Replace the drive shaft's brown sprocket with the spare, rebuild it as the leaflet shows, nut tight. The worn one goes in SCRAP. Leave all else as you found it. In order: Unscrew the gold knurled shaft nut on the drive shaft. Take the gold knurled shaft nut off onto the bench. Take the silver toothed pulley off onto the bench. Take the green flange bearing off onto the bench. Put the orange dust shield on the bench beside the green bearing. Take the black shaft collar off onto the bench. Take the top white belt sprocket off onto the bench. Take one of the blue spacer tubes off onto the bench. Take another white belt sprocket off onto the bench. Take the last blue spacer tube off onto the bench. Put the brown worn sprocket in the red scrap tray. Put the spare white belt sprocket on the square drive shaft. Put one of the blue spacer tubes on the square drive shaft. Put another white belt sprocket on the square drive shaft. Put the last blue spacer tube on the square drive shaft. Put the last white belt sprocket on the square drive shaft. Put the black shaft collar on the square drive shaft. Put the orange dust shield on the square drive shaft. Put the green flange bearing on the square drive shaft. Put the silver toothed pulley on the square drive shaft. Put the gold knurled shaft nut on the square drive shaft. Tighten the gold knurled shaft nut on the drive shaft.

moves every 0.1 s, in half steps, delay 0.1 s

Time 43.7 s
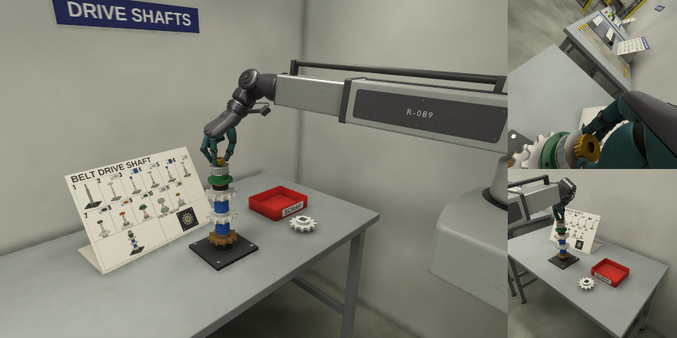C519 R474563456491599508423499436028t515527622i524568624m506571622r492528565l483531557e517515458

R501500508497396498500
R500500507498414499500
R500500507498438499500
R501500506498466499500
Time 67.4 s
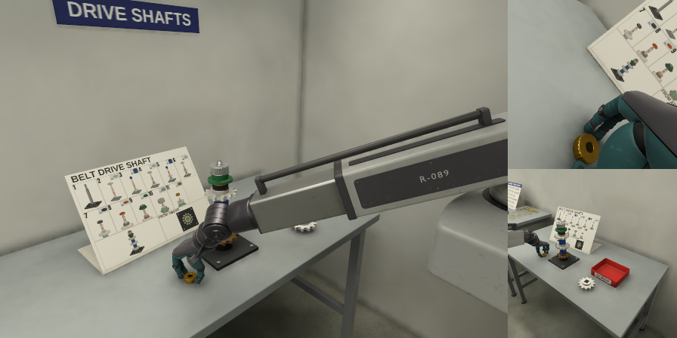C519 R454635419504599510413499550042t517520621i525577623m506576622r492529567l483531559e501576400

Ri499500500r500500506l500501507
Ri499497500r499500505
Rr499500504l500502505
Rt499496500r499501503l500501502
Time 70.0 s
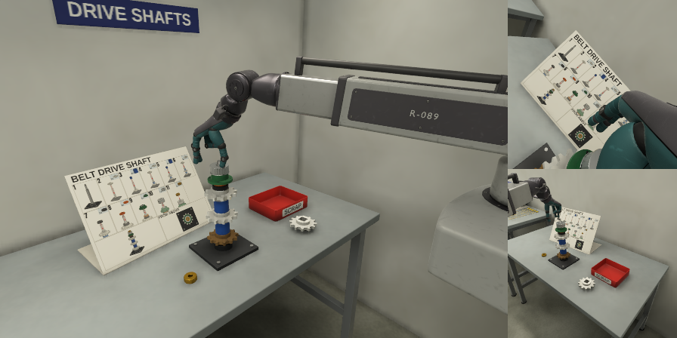C519 R469560448501600502413500550068t515506622i523589623m506589623r491531578l481532570e516514424

R522514548497500500500
R513538526
R506542512
R502538504
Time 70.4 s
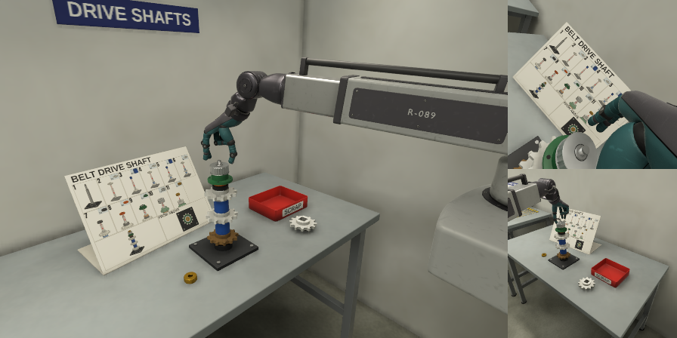C519 R473563456500600500413500549068t515506622i523589623m506589623r491531578l481532570e521514434

R502534501
R502524501
R502512501
hold
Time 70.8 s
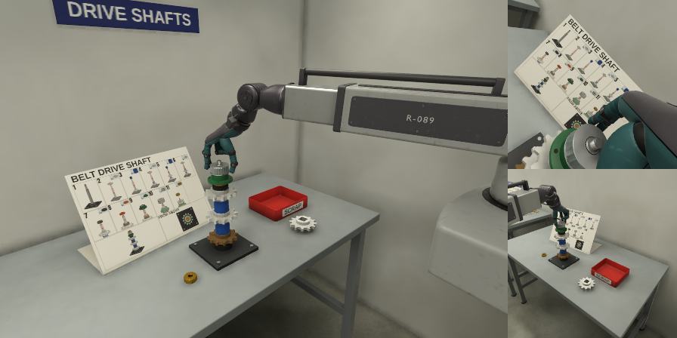C519 R473569456500600500413500550068t515506622i523589623m506589623r491531578l481532570e521520434

hold
Rt500502500m500499500
Rt500505500i500497500m500495500
hold
Rt500504500i500496500m500495500
Ri500495500m500495500
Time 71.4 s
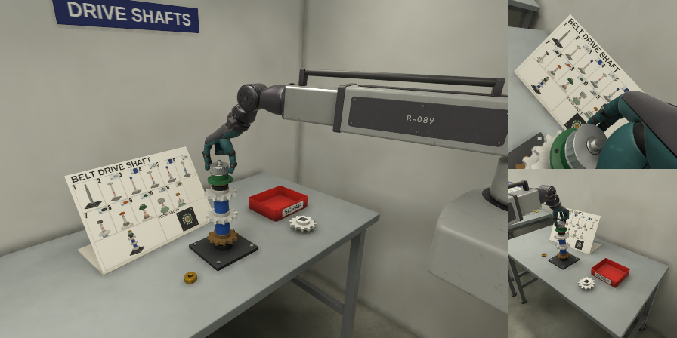C519 R473569456500600500413500550061t515510622i523586623m506585623r491531578l481532570e521520434

Ri500495500m500495500
Rt500502500i500495500m500495500
Rt500503500i500495500m500499500
Rt500503500i500495500
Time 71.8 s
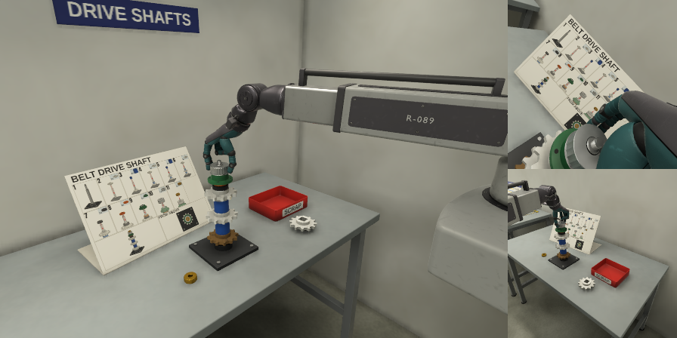C519 R473569456500600500413500550054t515512622i523581623m506581623r491531578l481532570e521520434

Rt500504500i500501500m500501500
Ri500501500
Rt500506499i500496500m500495499r500500499l501500500
Rt501514497i499490499m500490498r500499496l501500497
Rt502521495i499486499m500486497l502499496
R500496503r500499496
R500478503t501522495i499487499r500499496l502500496
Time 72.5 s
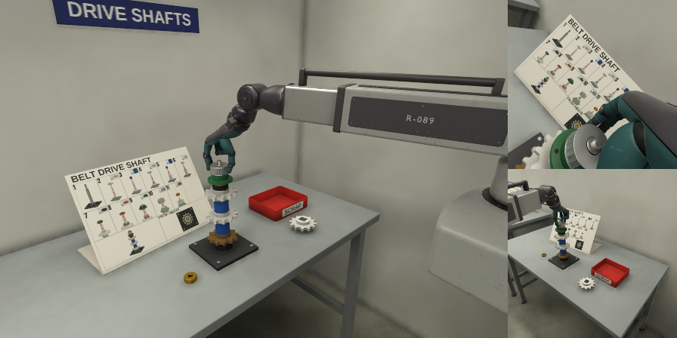C519 R473569456500600500413500550049t515516622i524579623m506580623r491531576l482532568e521520434

R502456501r500499496l502500496
R503436500r500499496
R502426494r500499496l501499496
R502452470
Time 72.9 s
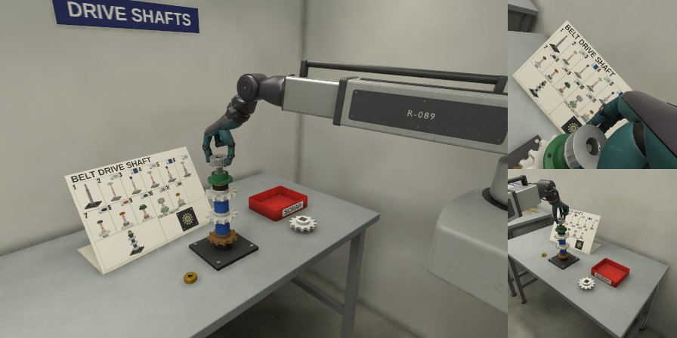C519 R473561456500600500413500550048t515516622i524579623m506579623r492530572l484531563e521514434

R501492444r500499496l500500497
R500536424r500499496l500500498
R500568414
R501590412r500500496l500501498
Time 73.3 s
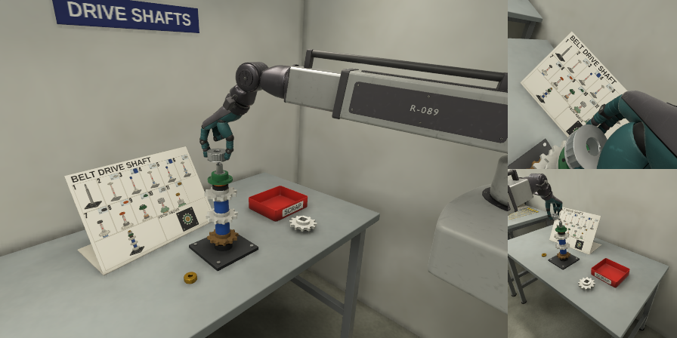C519 R473558445500600500413500550048t515516622i524579623m506579623r492528568l483530559e521511424

R502600418
R502606425
R503610431t502522495r500500497
R501612437
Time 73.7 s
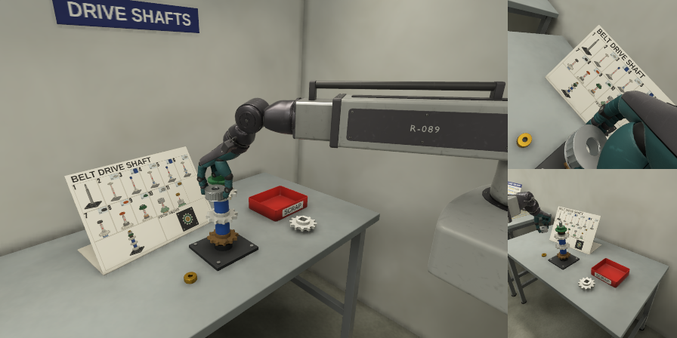C519 R473579427500600500413500550048t515516622i524579623m506579623r492528565l483531557e523529409

R501614444
R500618451
R502622460
R501618471499500502500
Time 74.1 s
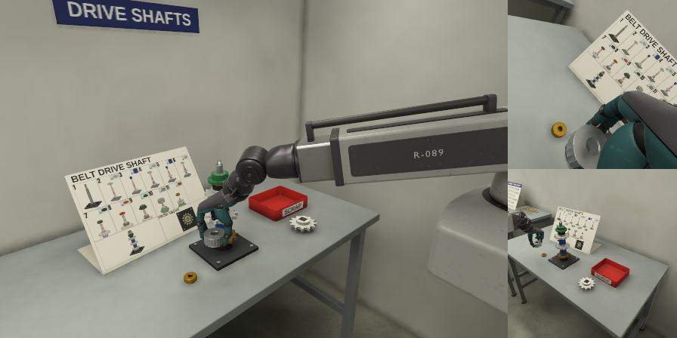C519 R473605414501600500413500550048t515516622i524579623m506579623r492528564l483531556e523549398

R501608481
R500584490
R502558497
R502540501
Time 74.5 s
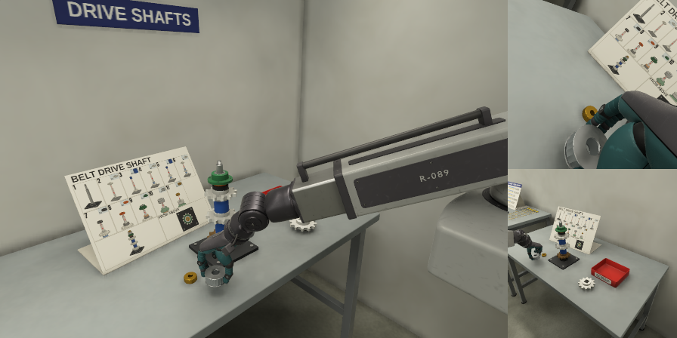C519 R473628409500600500413500550048t515516622i524579623m506579623r492528564l483531556e522568394

R500530503
R500518503
hold
hold
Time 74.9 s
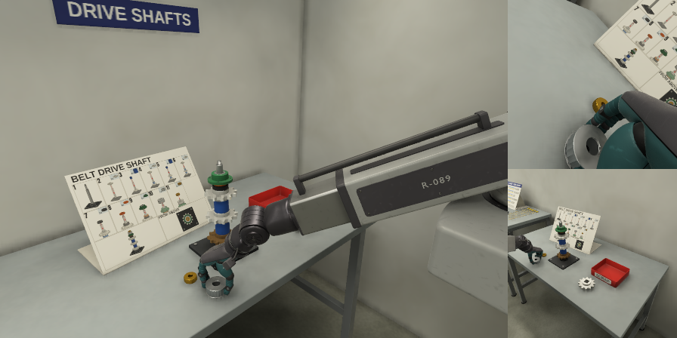C519 R473635409500600500413500550048t515516622i524578623m506579623r492528564l483531556e522574394

Rt501513498i499493500m500493499r500500499
Rt500501500i500499500m500499500r500500499
Rt500499500i500501500m500501500r499500500
Rr499500500
Rt500499500i500501500m500501500r500500499
Ri500501500m500501500r501500500
Rt500496500i500505500m500505500l500500501
Rt500493500i500508500m500508500r500501505l500500506
Rr499501505l500500509
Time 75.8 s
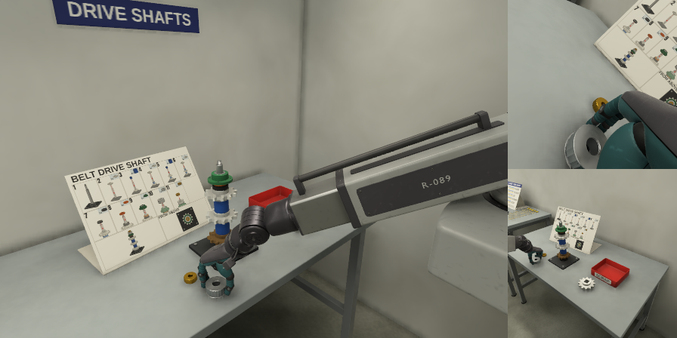C519 R473635409500600500413500550054t515512622i524582623m506582623r493528565l483531557e522574394

Rr499503507l500500510
Rr499502507l500501505
Rr499501506l499501504
Rl500501502
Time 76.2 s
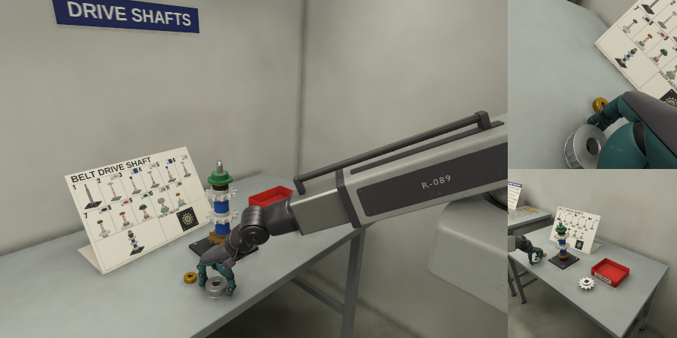C519 R473635409500600500413500550067t515506622i524589623m507589623r492531573l482531566e522574394

Rr500500502l500501502
Rr500501501l500500503
Rl500500503
Rl500500502
R502490501t500502500i499499500m500498500
R502470501t500504500i499500500
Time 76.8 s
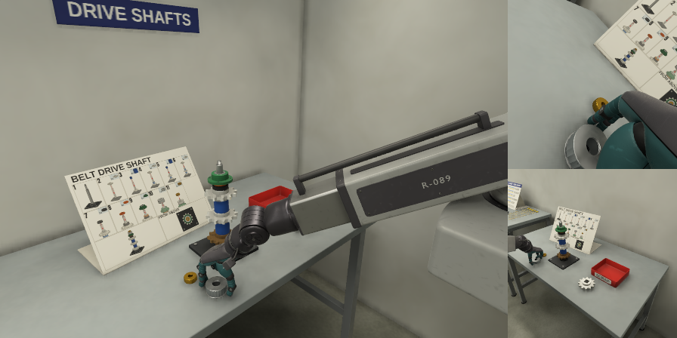C519 R473635409500600500413500550068t515506622i524589623m507589623r491532578l482532570e522574394

R500444503t500511499i499497500m500494499r500499497l501500499
R501418506t500500499i500499500m500499500r500499500l501500501
R500396510t500506500i500495501m500496500r500499499l501500500
R500384517t500495500i500501500m500502500r500500501l500500502
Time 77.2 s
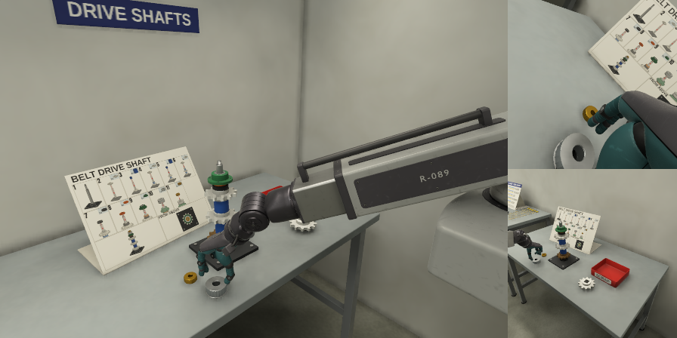C519 R473623409500600500413500550058t515513622i523586623m506585622r491531577l482532569e523565394

R499380526i500501500m500502500
R499382536
R501384547
R500388559
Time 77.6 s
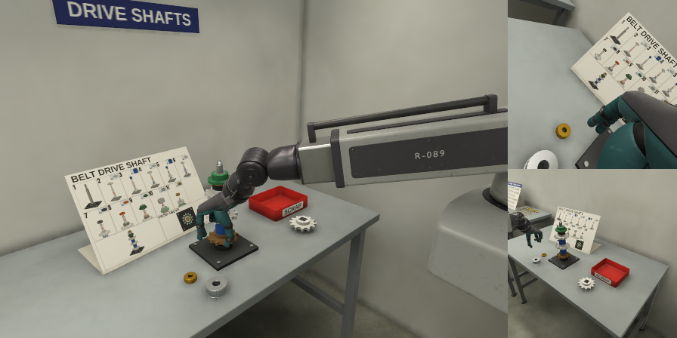C519 R473598414500600500413500550063t515509622i523587623m507587623r491531579l482532571e523544398

R499394570
R499402580
R501412589
R501422599
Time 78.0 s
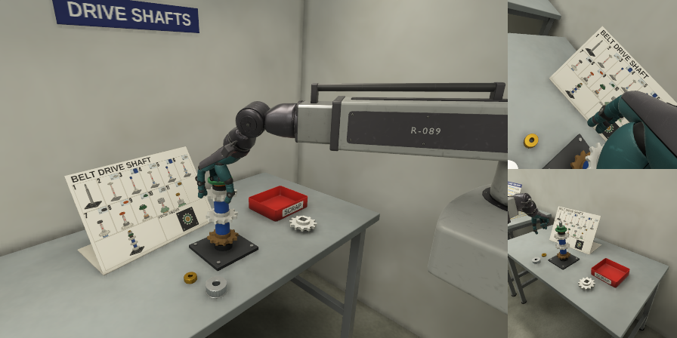C519 R473575427500600500413500550064t515508622i523587623m507587623r491531579l482532571e523526409

R502438604
R501460602
R500488586
R501524557
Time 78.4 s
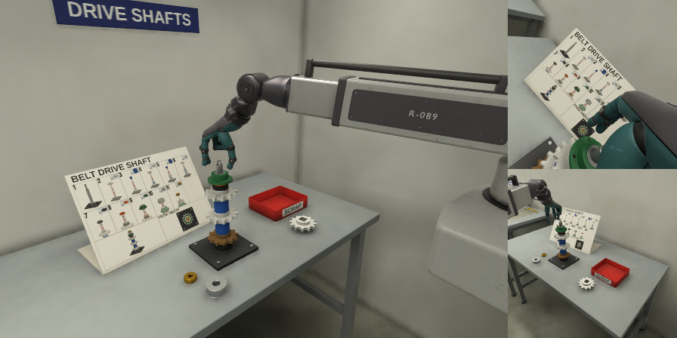C519 R474562448500600499413500550064t515508622i523587623m507587623r491531579l482532571e522514427

R501546530
R501546513
R502540504
R502532501
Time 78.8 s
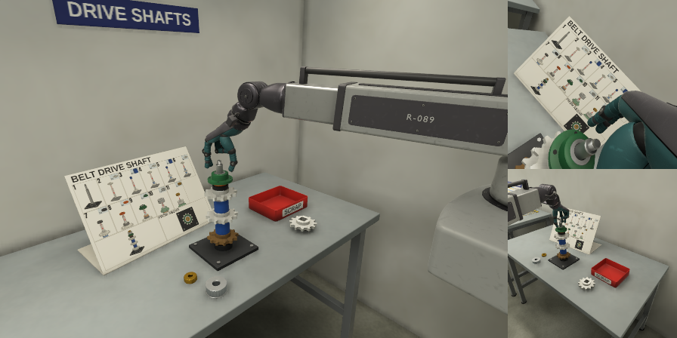C519 R473569456500600499413500550064t515508622i523587623m507587623r491531579l482532571e521520434

R502524501
hold
hold
hold
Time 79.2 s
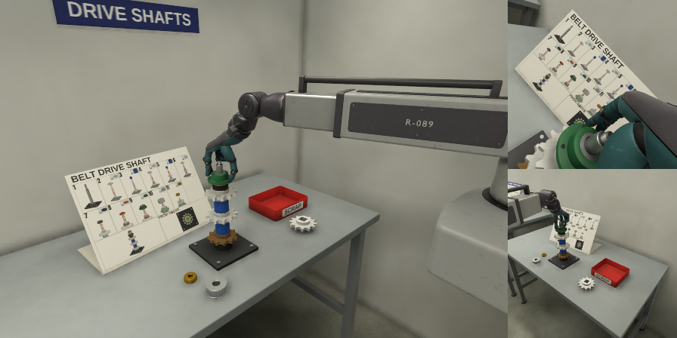C519 R474574456500600500413500550064t515508622i523587623m507587623r491531579l482532571e521525434

Rt500502500m500497500
Rt500504500i500499500m500495500
hold
Rt500503500i500498500m500495500
Rt500502500i500497500m500495500
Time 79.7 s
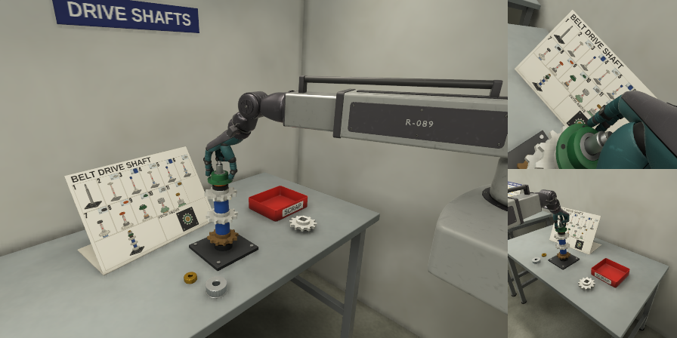C519 R473574456500600500413500550058t515511622i523586623m507583623r491531579l482532571e521525434

Rt500502500m500495500
Rt500502500i500497500m500495500
Rt500503500m500501500
Ri500498500m500501500
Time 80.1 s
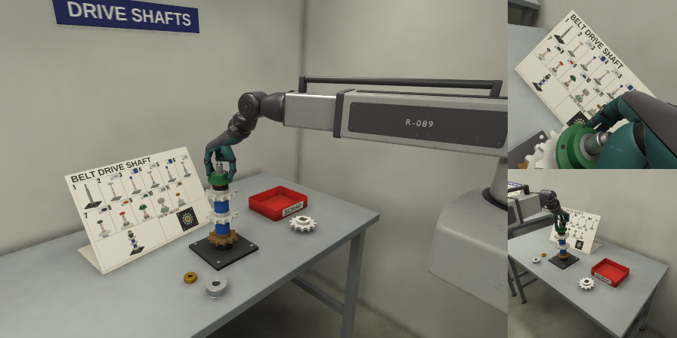C519 R473574456500600500413500550052t515514622i523583623m507579623r491531579l482532571e521525434

Rt500503500i500498500
Ri500498500
Rt500503500i500498500
hold
Ri500498500
Rt499497500
hold
Rt500505499i500499500m500496499r500500498l501501499
Rt501516497i500495500m500491498r500499496l501500497
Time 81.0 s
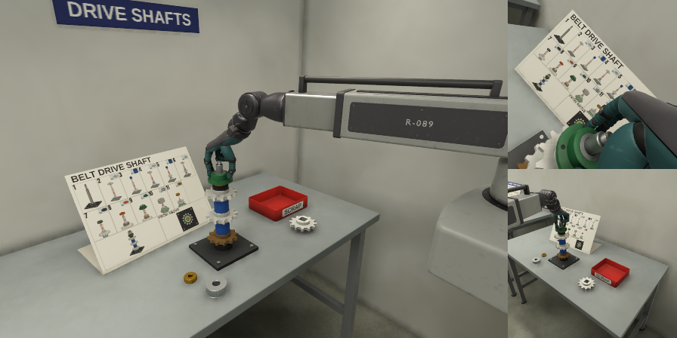C519 R473574456500600500413500550049t515515622i523579623m507580623r491531579l482532571e521525434

Rt502523494i499491499m499488497l502499496
Ri499490499r500499496l502499496
R500492503t501521495i499489499m499486497r500499496l502500496
R500472503r500499496l501499496
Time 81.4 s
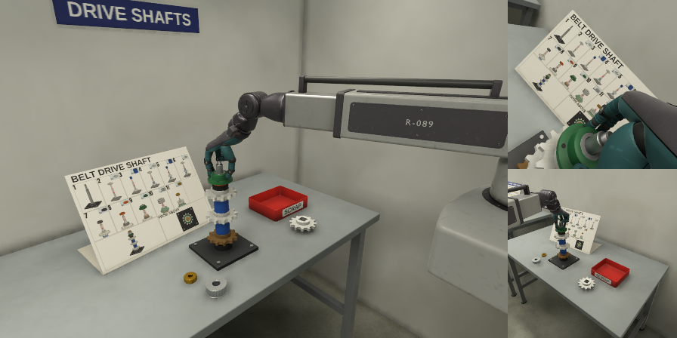C519 R474574456500600500413500550043t515520621i523578623m506579623r491530575l483531566e521525434

R500446503r500499496l501499496
R502418501t501522494r500499496l501499496
R500410497r500499496
R495418489r500499496l500500498
